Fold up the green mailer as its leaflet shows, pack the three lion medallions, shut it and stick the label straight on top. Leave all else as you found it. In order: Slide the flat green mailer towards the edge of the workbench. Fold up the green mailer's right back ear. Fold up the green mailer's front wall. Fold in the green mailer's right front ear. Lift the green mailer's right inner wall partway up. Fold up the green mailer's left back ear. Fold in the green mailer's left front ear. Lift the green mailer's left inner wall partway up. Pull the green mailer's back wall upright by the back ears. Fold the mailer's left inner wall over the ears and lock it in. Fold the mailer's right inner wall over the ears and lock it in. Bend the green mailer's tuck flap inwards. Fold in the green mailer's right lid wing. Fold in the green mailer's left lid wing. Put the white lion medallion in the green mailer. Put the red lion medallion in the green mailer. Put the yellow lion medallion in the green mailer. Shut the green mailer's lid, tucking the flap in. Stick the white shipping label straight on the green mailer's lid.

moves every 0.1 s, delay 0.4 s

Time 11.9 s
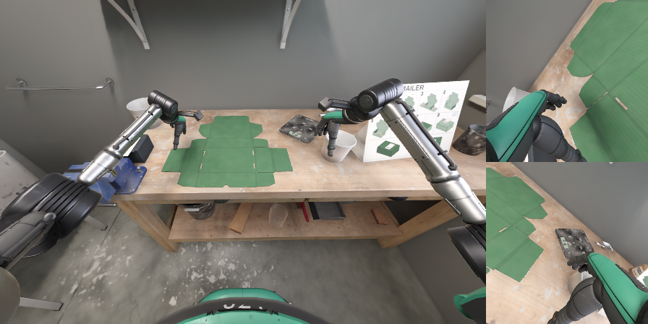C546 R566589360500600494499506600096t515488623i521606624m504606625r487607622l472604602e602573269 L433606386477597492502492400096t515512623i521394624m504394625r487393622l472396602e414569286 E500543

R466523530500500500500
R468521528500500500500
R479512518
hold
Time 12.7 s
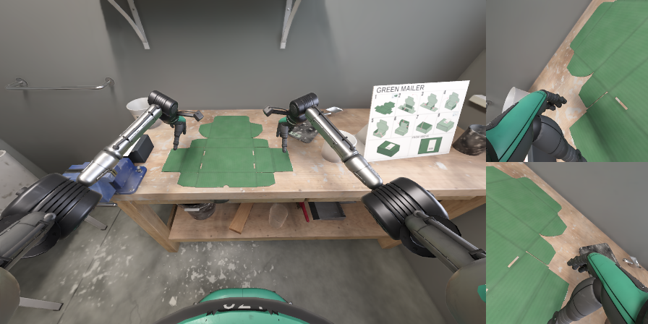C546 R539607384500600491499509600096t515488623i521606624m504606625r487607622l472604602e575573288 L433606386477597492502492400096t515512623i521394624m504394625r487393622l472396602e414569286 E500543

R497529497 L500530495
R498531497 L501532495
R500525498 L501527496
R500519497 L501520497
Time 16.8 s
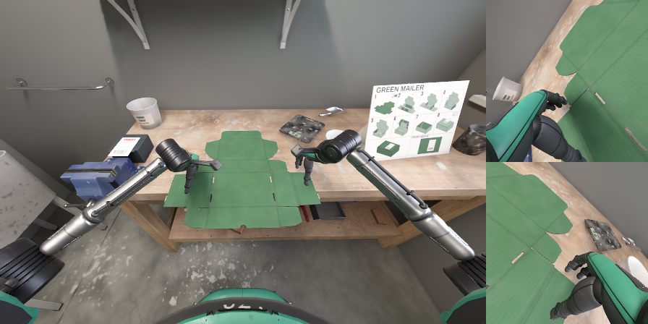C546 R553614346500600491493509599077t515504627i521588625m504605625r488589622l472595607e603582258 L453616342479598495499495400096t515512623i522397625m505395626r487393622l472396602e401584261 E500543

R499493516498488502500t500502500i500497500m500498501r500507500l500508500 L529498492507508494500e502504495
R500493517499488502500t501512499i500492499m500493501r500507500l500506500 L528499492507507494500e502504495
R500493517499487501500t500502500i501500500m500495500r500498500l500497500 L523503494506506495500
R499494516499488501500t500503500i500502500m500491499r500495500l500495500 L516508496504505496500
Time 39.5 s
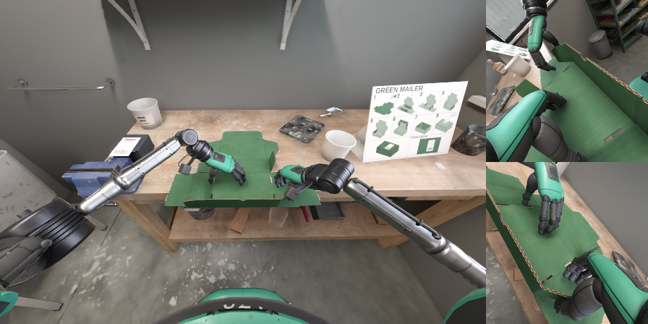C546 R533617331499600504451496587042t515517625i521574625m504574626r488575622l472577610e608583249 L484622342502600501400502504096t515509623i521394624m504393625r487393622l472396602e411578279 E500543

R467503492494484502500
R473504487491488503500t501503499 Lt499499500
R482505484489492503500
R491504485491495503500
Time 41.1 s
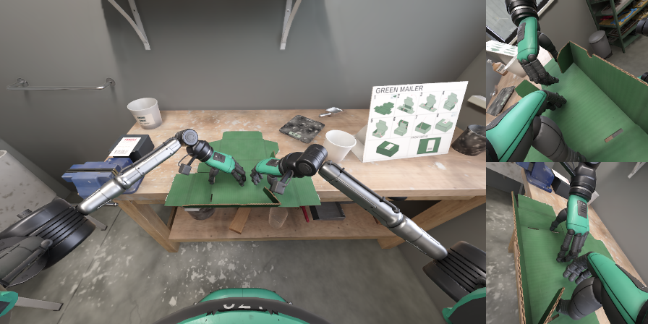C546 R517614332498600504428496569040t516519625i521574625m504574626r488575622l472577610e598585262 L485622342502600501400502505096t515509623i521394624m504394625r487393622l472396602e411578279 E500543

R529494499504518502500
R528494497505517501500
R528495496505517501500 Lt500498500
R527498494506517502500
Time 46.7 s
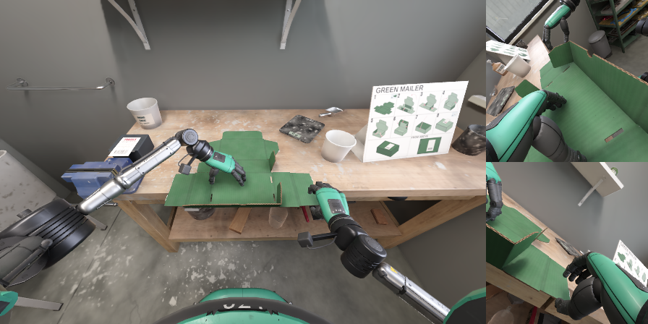C546 R556619320503583555504445583040t515519625i521574625m504574626r488575622l472577610e608581207 L485622342502600501400502505096t516509623i521394624m504394625r487393622l472396602e411578278 E500543

R495476509493488490500
R494474506493487489500t501504500
R494475506492487488500
R492479504492486488500t500506499
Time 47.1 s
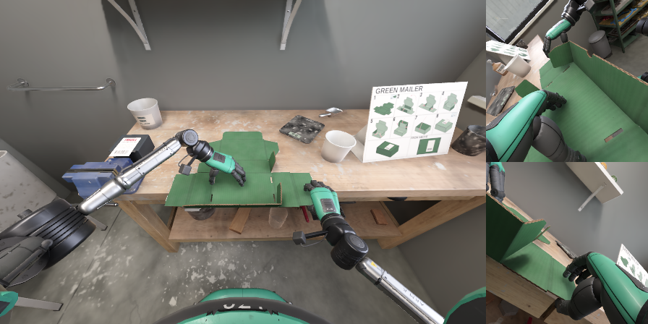C546 R556623327504580560499440580040t515519625i521574625m504574626r488575622l472577610e606585212 L485623342502600501400502505096t515509623i521394624m504393625r487393622l472396602e411578279 E500543

R491482503493485489500i500499500m500498499r500499500l500496500
R490485502493485490500t499510499i500497500m500497499l500494500 Lm500495501
R489485501493485490500t499514498i500494499m500496499r500498499
R489486501493484490500t499512498i500496499
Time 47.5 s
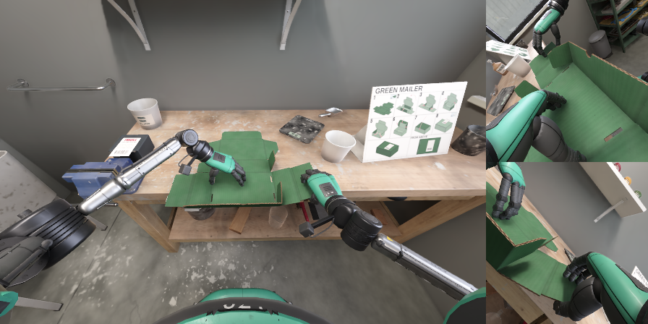C546 R553613329508585552473452584044t516515625i521574625m504574626r488575622l472577610e618573226 L485623342502600501400502505096t516508623i521394624m503393625r487393622l472396602e411578279 E500543

R488486501492484490500t498508499i500498500l500498500 Lm501496500
R485486501491485491500t498503499i500501500r500499500
R481486502489486493500t498500500m500501500
R477485503488486495500t498499500i500502500 Lm502496500
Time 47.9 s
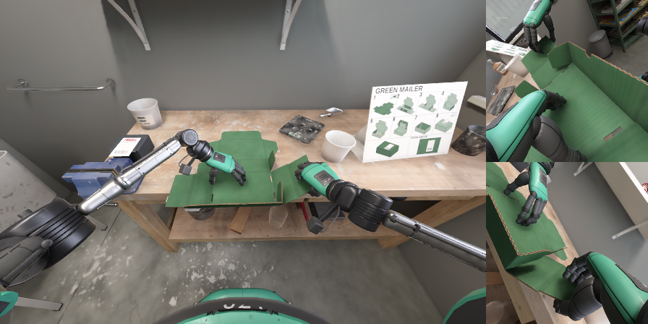C546 R549607329511588546452464580039t517518624i521572625m504572625r488575622l472572610e623563236 L485623342502600501400502504096t516508623i521394624m503393625r487393622l472396602e411578279 E500543

R472485502486486496500t498499501i500502501m500501501 Lm502496501
R469487502486487497500i500502501
R468489502487488498500t499500500 Lm502497501
R473492501489490499500t499499500i500503500m500503500l500507500 Lt498499500
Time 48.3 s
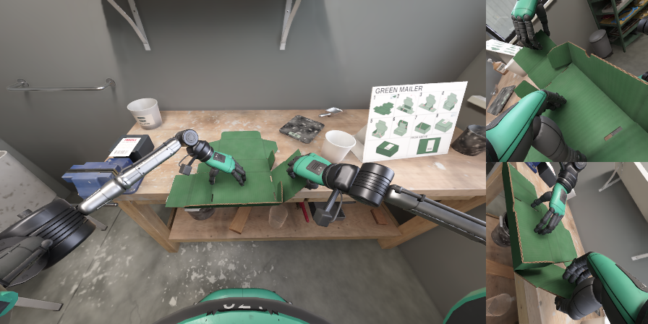C546 R543601328515591539431481570032t517523624i521569624m504570624r488574621l472570610e621562244 L484623342502600501400502504096t516508623i521394624m503393625r487393622l472396602e411578279 E500543

R483496501493494499500 Lm502497501
R505502500501502500500
R525507499507509501500
R536512498510513502500 Lt497499500
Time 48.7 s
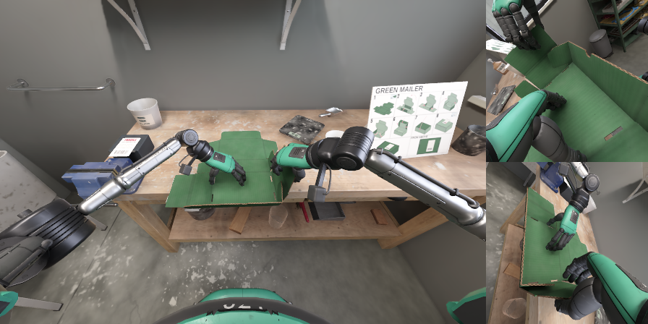C546 R530595328514596523416499555037t515520625i521572625m504571625r488574621l472570610e612570260 L485623342502600501400502504096t517508623i521394624m503393625r487393622l472396602e411578278 E500543

R538516498510515502500t501501500 Lm502498501
R535518496509515503500
R529519492505514503500 Lt497499500m502498501
R521515483497512504500 Lm502499501
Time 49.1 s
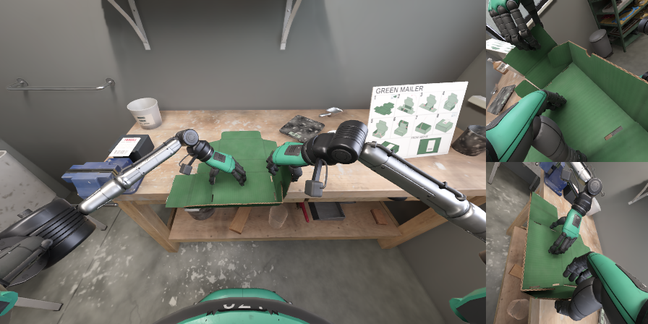C546 R529595327515597521416501554041t514518625i521575625m504574625r488574621l472577610e613569259 L485623342502600501400502504096t517508623i521394624m504392625r487393622l472396602e411578278 E500543

R513510478492509505500
R507506486493505504500
R502503496
Lt496499500
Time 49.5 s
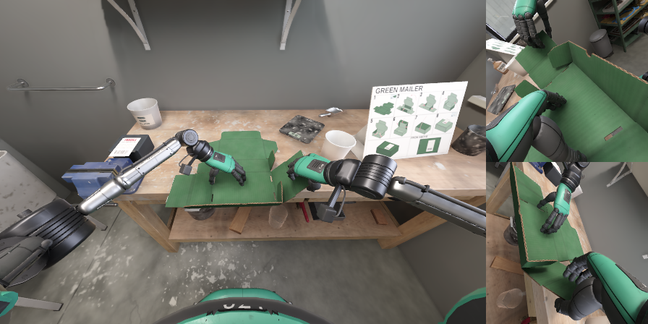C546 R545602325516594530432488572040t515519625i521575625m504574625r488574621l472577610e623559243 L484623342502600501400502503096t516508623i521394624m504392625r487393622l472396602e411578278 E500543

Lm502500501
hold
hold
Lt496499500m503500502
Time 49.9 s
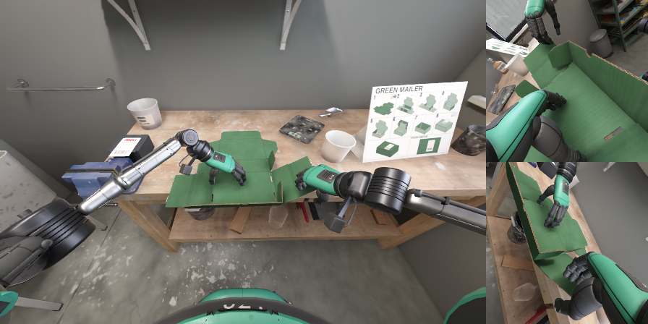C546 R549605318513597521439491579040t515519625i521575625m504574625r488574621l472577610e626550239 L484623342502600501400502503096t516508623i521394624m504393625r487393622l472396602e411578278 E500543

hold
hold
hold
hold
Lt497499500
hold
hold
hold
Lm502500502
hold
hold
Lt498499500m503501502
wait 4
Lm502501501
hold
hold
hold
R500496501500499506500t500499500i500501500m500501500r500502500l500501500 L499503497t498496501i500503501m502502501r500501500l500501500
R499491501501497512500t500493500i500506500m500507500r500507500l500507500 L498494498t499488502i500512502m500508501r500507500l500505503
R498489501502496514500t500488500i500512500m500512500r500512500l500512500 L493487504498498504500t501485501i500516501m500513500r500512500l500508504
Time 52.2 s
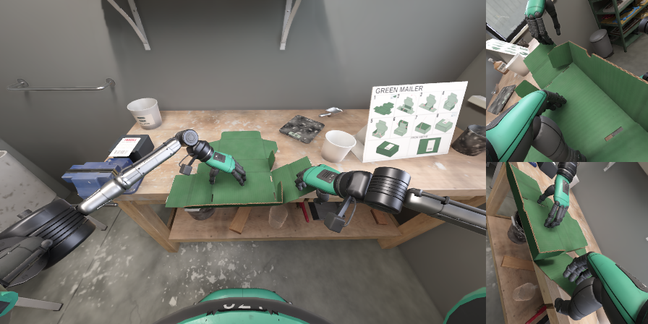C546 R549605318513597521439491579040t515519625i521575625m504574625r488574621l472577610e626551239 L485623342502600501400502503096t515508623i521394624m504393625r487393622l472396602e411578278 E500543

R497489500502496514500t500484500i500516500m500516500r500516500l501512499 L487483511498494502500i500513500m499511499r500512500
R495490500501497513500t500483500i500516500m500517500r500515500l501511497 L479486515497490501500t500491500i500510500m500511500r500512500l501507503
R491491503500499511500t500483499i500515500m500517500r500516500l500511496 L474490519497488501500t500490500i500512500m500512500r500512500l501507503
R482494511499504507500t500485498i500511500m500515500r500514500l499513494 L473492521497487502500t500489500i500512500m500512500r500512500l500511503
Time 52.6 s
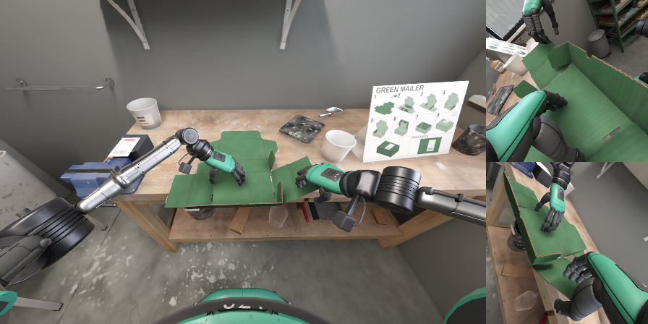C546 R548603317505598522438486577044t515517625i521576625m504576625r488577621l472579610e627543237 L484622341500600500400500504092t514504624i521399625m505396626r488396622l472397603e410577278 E500543

R474496518497509502500i500506499 L473492522497486502500t500494500i500510500m500512500r500512500l500514502
R469498521495511499500t500496499i500504499r500505500 L473491522497486501500m500507500r500505500l500512500
R465498522495512497500 L473491521497487501500t500498500m500505500r500505500l500502499
R463500522496512496500 L473491521497487501500t500496499i500503500m500501500r500503500l500503500
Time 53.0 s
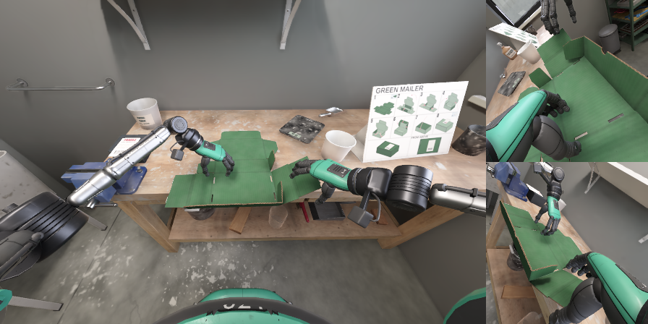C546 R544598319484596523440472575091t515494624i521600626m504600626r488600622l473597606e628533236 L474615348498600495401497488056t515487625i521419625m504414625r488414622l473408608e408574279 E500543

R464503522497512497500 L473492521497487501500t501481496i500510498m500505499l500502500
R470512522499513499500 L474492521497487501500t500497500i500501500m500501500
R476521520502512499500 L476492520497487502500t500504500i500496500m500501500
R484529512504508498500e478517505 L483495515496488501500
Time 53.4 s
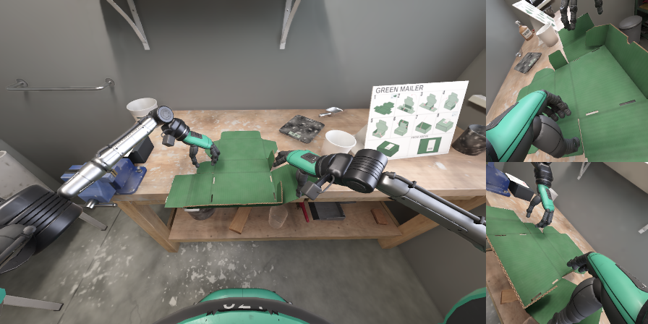C546 R530597328489598519453478586096t515488623i521604625m504607626r487607622l472604602e617569246 L462611357498599490405495468043t515482625i521426626m504423625r488423622l473420609e406570281 E500543

R490534504505505497500e489513496 L489499511494488501500t500505500
R495534499504503498500 L494502508493489501500
R499530498502501498500 L497503506492489500500
R500522499 L498503505492489500500
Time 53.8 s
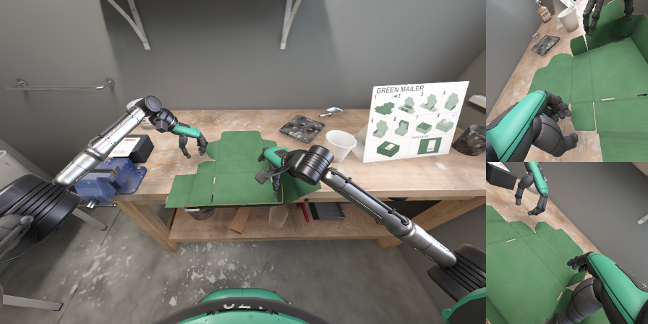C546 R519602336494598519467480592096t515488623i521605624m504607626r487607622l472604602e599585259 L453608365499599485412492453034t515476624i521429625m504425625r488425622l473423609e407566283 E500543

R500516500 L497504505492489500500
R500511501 L498504505492490500500
R500509500 L498504505492490500500
R501509501 L498504506492489500500
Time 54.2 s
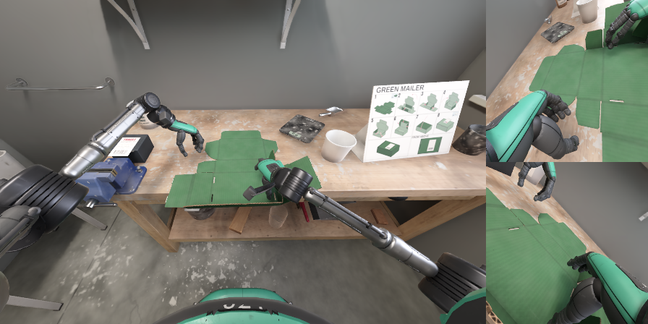C546 R516616337499597524471477593096t515488623i521605624m504607626r487607622l472604602e595589257 L449608369502597474422485439040t515480624i521426625m504425625r488425622l473423609e410564287 E500543

R501508501 L498504505492490500500
R501508501t501502501 L499502503495494500500
hold
hold
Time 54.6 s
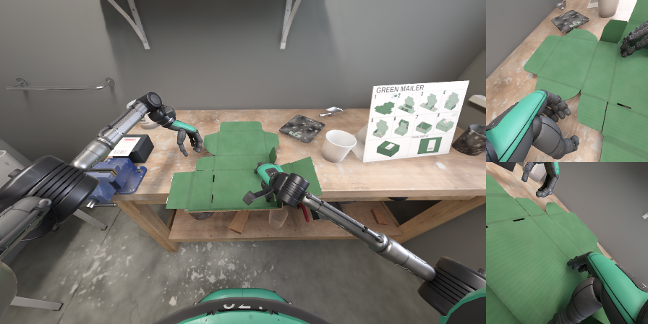C546 R516621338499597524471477593096t515487623i521605624m504607626r487607622l472604602e595590256 L449610370507593463432477430040t515480624i521426625m504425625r488425622l473423609e415561290 E500543

R501508500t501503501
hold
hold
Rt502504501 L500501502
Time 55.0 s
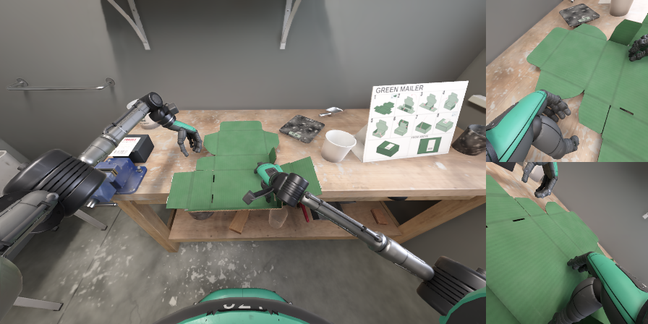C546 R516621338499597524471477593096t514486622i521605624m504606625r487607622l472604602e594591256 L448611372511590457439472426040t515480624i521426625m504425625r488425622l473423609e418560293 E500543

Rm501500500 L500501503
hold
hold
Rt502505502
R501508501
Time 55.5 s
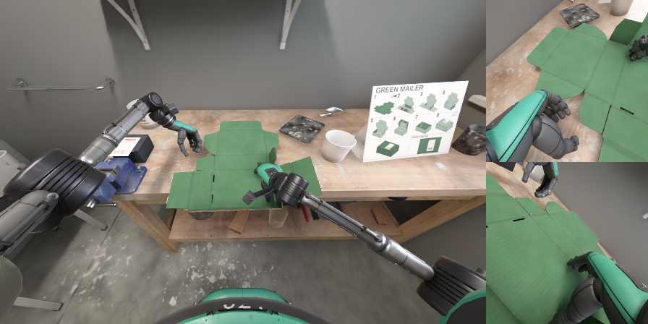C546 R516621338499597524471477593096t514486622i521605624m504607625r487607622l472604602e594591256 L448611372511590457439472426040t515480624i521426625m504425625r488425622l473423609e418560293 E500543

hold
Rt503506501
R501509501
R501510501
R501511501t503507502m501499501
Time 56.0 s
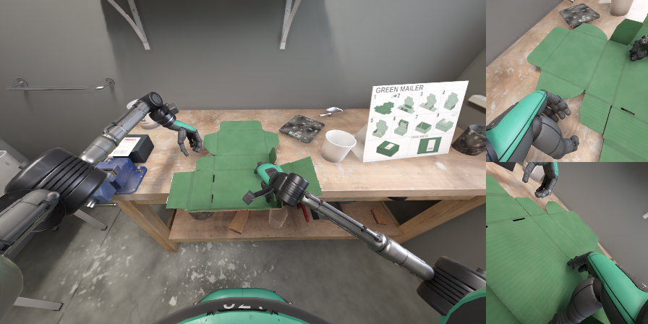C546 R516621338499597524471477593096t515487623i521605624m504607625r487607622l472604602e594591256 L448611372511590457439472426040t515480624i521426625m504425625r488425622l473423609e419559293 E500543

R501512501t503507502
L500502502
R501513502t503506501
Rt503505501m500498501
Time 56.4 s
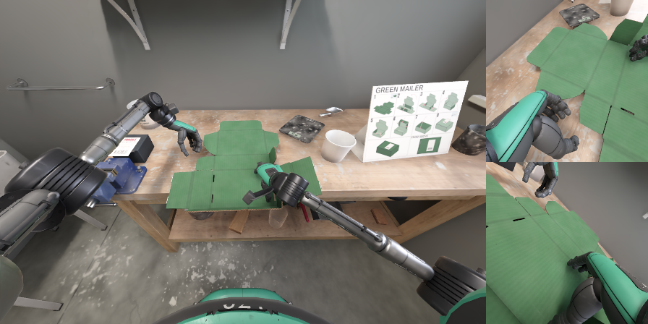C546 R516621338499597524471477593096t515487622i521605624m504607625r487607622l472604602e594591256 L448611372511590457439472426040t515480624i521426625m504425625r488425622l473423609e419559294 E500543

Rm500497501
hold
hold
hold
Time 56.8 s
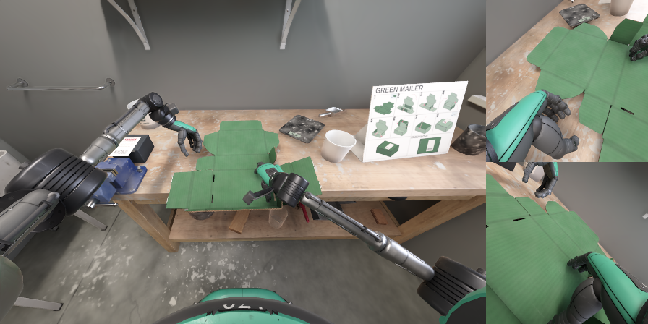C546 R516621338499597524471477593096t515487622i521605624m504607625r487607622l472604602e595591256 L448611372511590457439472426040t515480624i521426625m504425625r488425622l473423609e419559294 E500543

hold
Rm501496501
hold
hold
Rm501496502
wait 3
Rm501495501
hold
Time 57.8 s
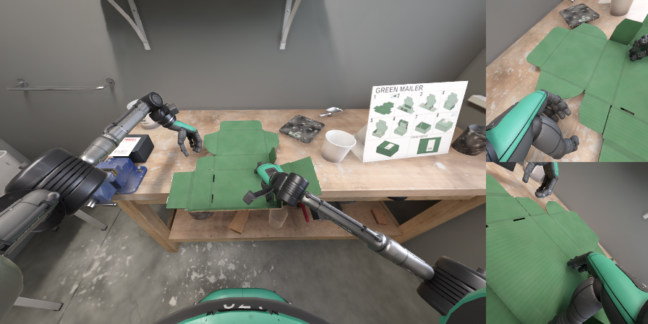C546 R516621338499597524471477593096t515486622i521605624m504607625r487607622l472604602e594591257 L448611372511590457439472426040t515480624i521426625m504425625r488425622l473423609e419559294 E500543

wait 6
Rm500495501
hold
hold
R501513501
hold
hold
Rm501494502
hold
hold
Rm501494501
hold
hold
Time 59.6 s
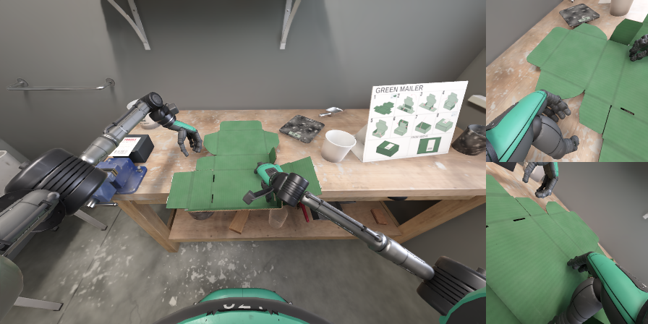C546 R516621338499597524471477593096t515486622i521605624m504607625r487607622l472604602e594591257 L448611372511590457439472426040t515480624i521426625m504425625r488425622l473423609e419559294 E500543

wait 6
Rm501493502
hold
hold
Rm501493501
hold
hold
hold
hold
Rt503506501
hold
hold
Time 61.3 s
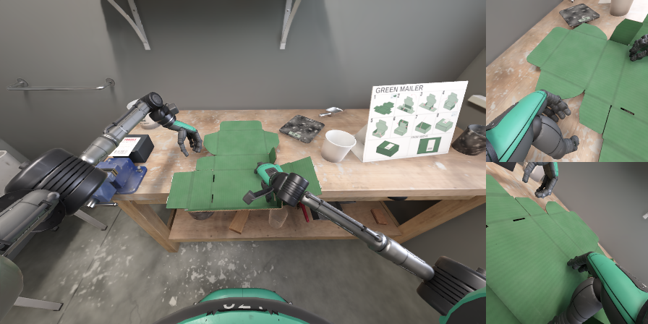C546 R516621338499597524471477593096t515486622i521605624m504607625r487607622l472604602e594591257 L448611372511590457439472426040t515480624i521426625m504425625r488425622l473423609e419559294 E500543

hold
Rm500492502
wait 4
Rm501491502
hold
hold
Rm501491501
hold
hold
Rt503506501
hold
hold
Rm501491502
Rt504506501 L500505502501499500500
L501516500503499499500
L502524497503499499500e490513489
L503520491502499499500
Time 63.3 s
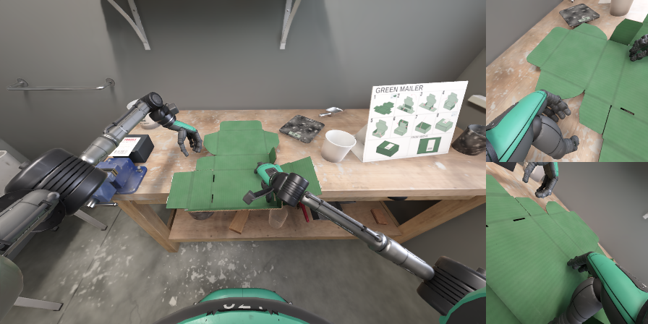C546 R516621338499597524471477593096t515486621i521605624m504607625r487607622l472604602e594591257 L448611372511590457439472426040t515480624i521426625m504425625r488425622l473423609e419559294 E500543

Rm501490502 L503510488
L504499487498499499500
L505490488496500498500
L508483488497502498500
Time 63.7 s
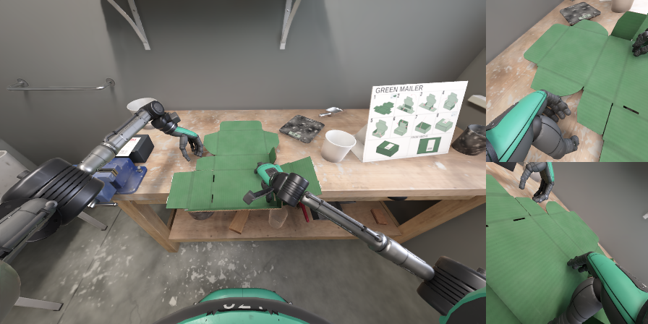C546 R516621338499597524471477593096t515486621i521605624m504607625r487607622l472604602e594591257 L449616371512591460440475424040t515480624i521426625m504425625r488425622l473423609e416563291 E500543

Rm500490502 L514480487499505498500i501501500
Rt504507502 L523481485504509500500
L530485485508511503500
L532490489512512504500
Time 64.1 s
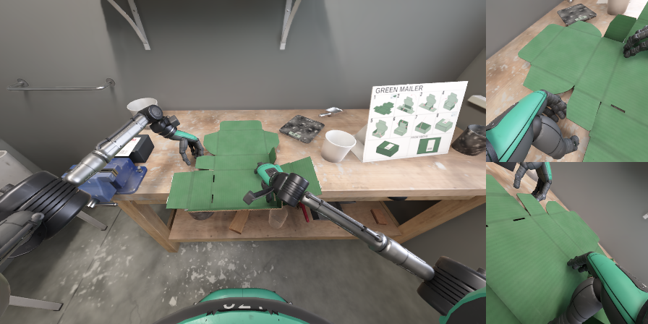C546 R516621338499597524470477593096t515486621i521605624m504607625r487607622l472604602e595591256 L451615365514590459440475424041t515480624i520425625m504425625r488425622l473423609e410566286 E500543

L533496495514511503500i501501500
Rt505508502 L532504501514508503500
L529511504513504502500
Rm499491501 L523515505512502501500i501499501
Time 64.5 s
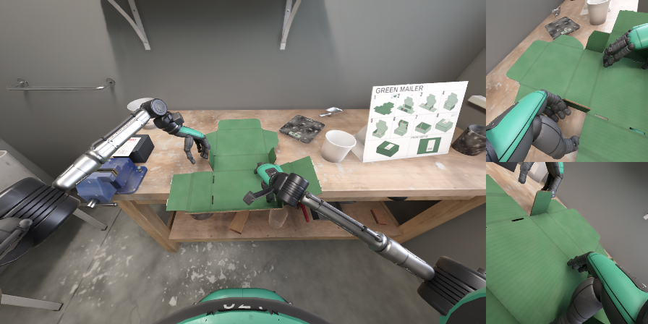C546 R516621338499597524470477593096t514485621i521605624m505606625r487607622l472604602e595591256 L459608359509593464433479429040t515481624i521426625m504425625r488425622l473423609e407567283 E500543

L516516505511501500500i500498501
L509513504508500500500e497504495
L501504502505499500500i500498500
L491489498503498500500i500498500
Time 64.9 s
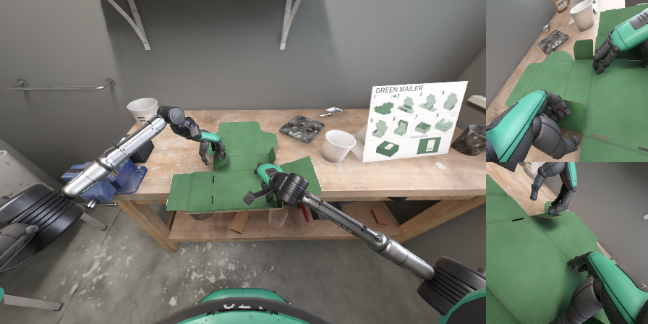C546 R516621338499597524470477593096t514485621i521605624m505606625r487607622l472604602e595591257 L472609359501599484426490434039t515481624i521427625m504425625r488425622l473423609e407570282 E500543

Rm499492502 L484476492502498500500
Rm499493502 L480467485501496500500
L479466477501494500500i499500500
L482475467501491500500
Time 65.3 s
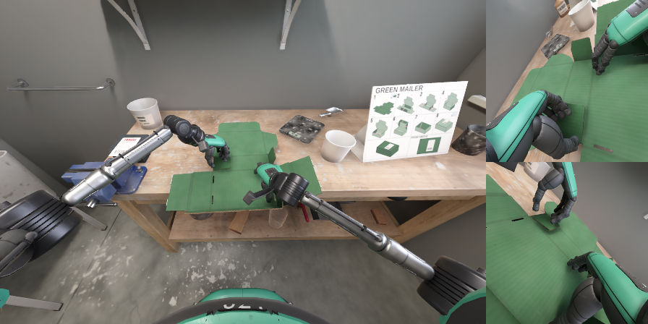C546 R516621338499597524470477593096t514486621i521605624m504605625r487607622l472604602e595591257 L476613360501600497425498433040t515481624i522426626m504425625r488425622l473423609e406572280 E500543

L487489459500488499500
Rt505507502m498494501 L493503454500486499500
L496512452500485499500
L497516452500484499500
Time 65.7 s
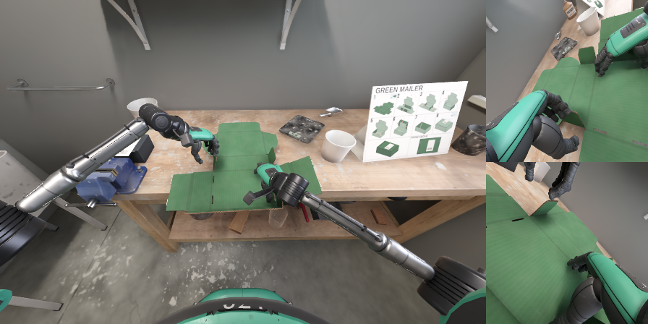C546 R516621338499597524470477593096t514486621i521605624m504605626r487607622l472604602e595590257 L468600353501600500430501429040t515481624i521425626m504425625r488425622l473423609e396568274 E500543

Rm499495501 L497518452500484500500
L496520453499485500500
L496524461499487500500
Rm499496501 L496532478501488499500
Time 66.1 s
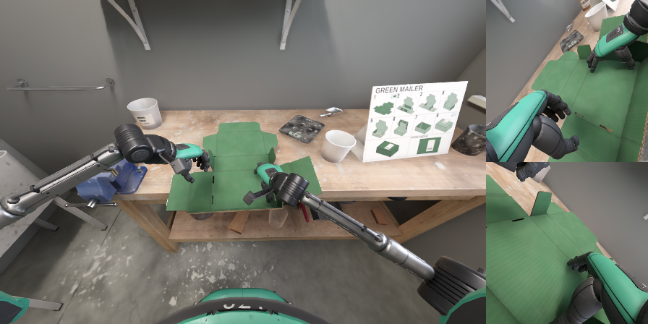C546 R516621338499597524470477593096t514485621i521605624m504605626r487607622l472604602e595590257 L464600330503600503448504414040t515481624i521425626m504425625r488425622l473423609e384565259 E500543

Rt505506501 L497534493503489499500
L498522500
L500507502500498500500
Rm499496501
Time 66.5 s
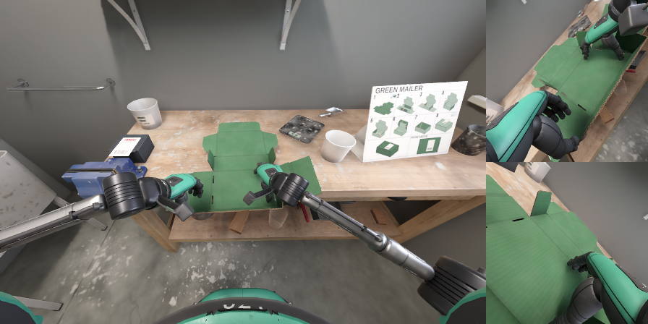C546 R516621338499597524470477592096t514486622i521605624m504605625r487607622l472604602e595591257 L462609311502600505468505405040t515481624i521425626m504425625r488425622l473423609e378561246 E500543

hold
L500501502
hold
Rm499496501
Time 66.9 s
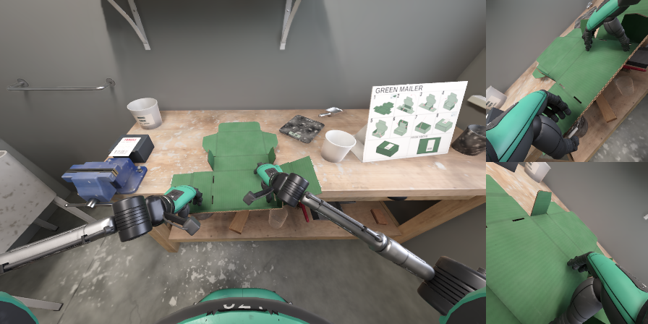C546 R516621338499597524470477593096t514486621i521605624m504606625r487607622l472604602e595590257 L461617310503600508476508403040t515481624i521425626m504425625r488425622l473423609e378564242 E500543

hold
hold
hold
hold
hold
Rm499497501
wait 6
Rm499497502
hold
hold
hold
hold
hold
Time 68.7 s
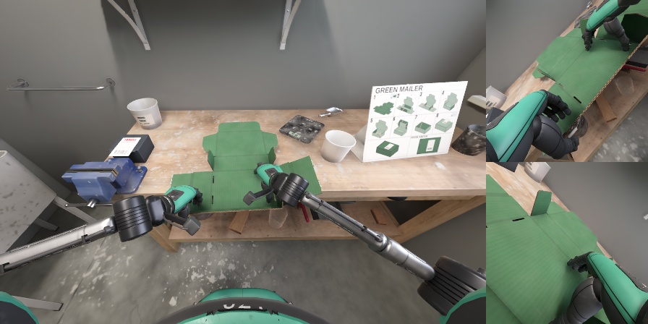C546 R516621338499597524470477593096t514486621i521605624m504606626r487607622l472604602e595590257 L461617310503600507476508403040t515481624i521425626m504425625r488425622l473423609e378565242 E500543

Rm499498500
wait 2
L500511513501501499500
L500520525501502499500
L501513534499507500500e508509515
L505500539498512501500e508505523
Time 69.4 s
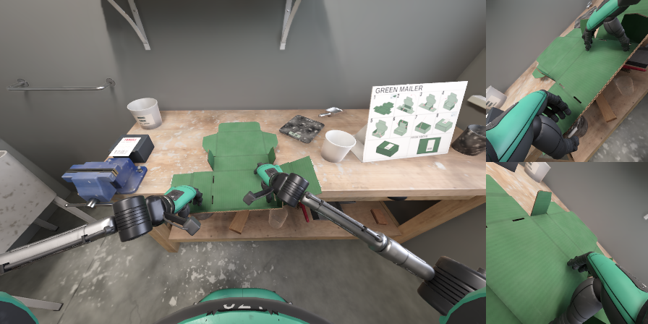C546 R516621338499597524470477593096t514486621i521605624m504606625r487607622l472604602e595591257 L461617310503600507476508403040t515481624i521425626m504425625r488425622l473423609e378565242 E500543

L512495537498516501500
L520494531499518500500t500499501
L527495523500519500500
L532498516501519500500
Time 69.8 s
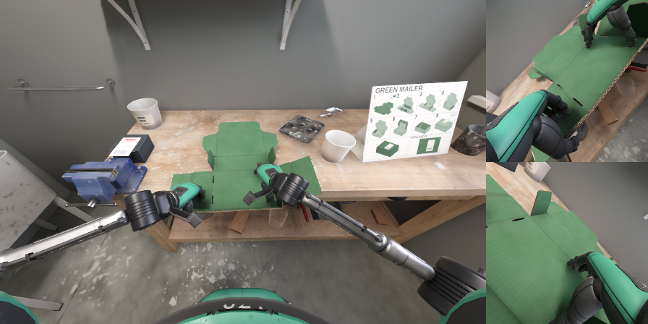C546 R516621338499597524470477593096t514487621i521605624m504606625r487607622l472604602e595591257 L462622319504600507471508405041t515481624i521425626m504425625r488425622l473423609e381568246 E500543

L536501506500519500500t500496500
L538503498500519499500
L534505489501516498500t501496499
Rm500498501 L528506483501512498500
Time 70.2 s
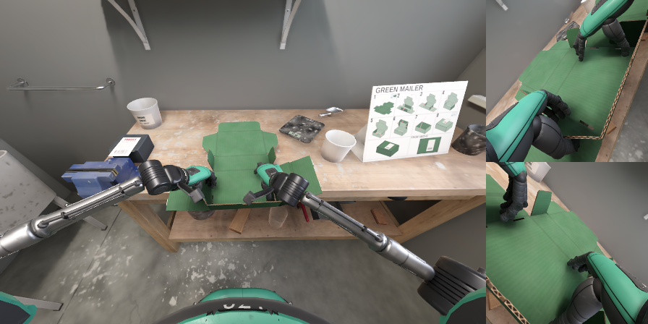C546 R516621338499597524470477593096t514486621i521605624m504606625r487607622l472604602e595590257 L468619330504600505450506413043t515483625i521425626m504425625r488425622l473423609e387571257 E500543

L517506483500507498500
L507505487499503498500t502499500
L500502496
L496498505499498501500
